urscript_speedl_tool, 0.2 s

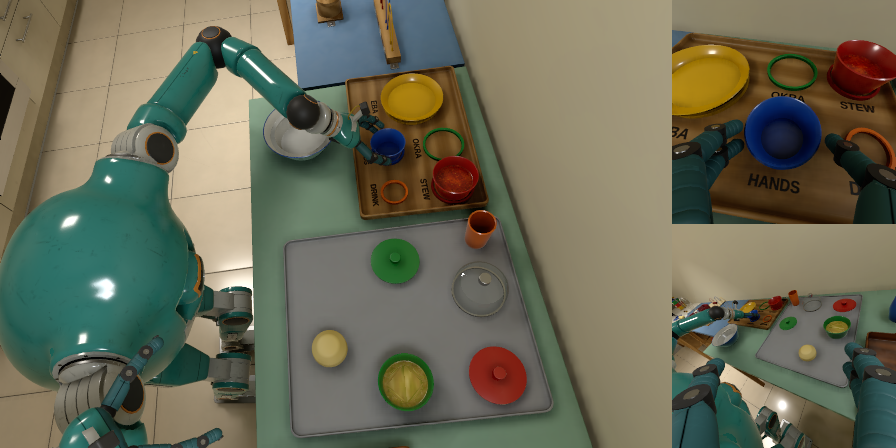R -277 637 81, 61 50 61, 54 30 -78, 126, tips 0 -75 146, 12 74 147, -12 74 147. L 20 910 687, 70 70 12, 18 -1 -98, 89, tips 0 54 145, 12 -52 147, -12 -52 146. Base. Camera 1761, -9 88 46, 100 10 0

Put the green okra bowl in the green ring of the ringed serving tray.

speedl(in_tool([0.000, 0.000, 0.000, 0.00, 0.00, 0.00]), a=5) # right
rq_move(0) # right
set_thumb([0.000, 0.000, 0.000]) # right
set_index([0.000, 0.000, 0.000]) # right
set_middle([0.000, 0.000, 0.000]) # right
speedl(in_tool([0.008, 0.059, -0.135, -0.06, 0.00, 0.06]), a=5) # left
rq_move(53) # left
set_thumb([0.000, 0.035, 0.000]) # left
set_index([0.000, -0.040, 0.000]) # left
set_middle([0.000, -0.043, 0.001]) # left
set_base([0.000, 0.000, 0.00])
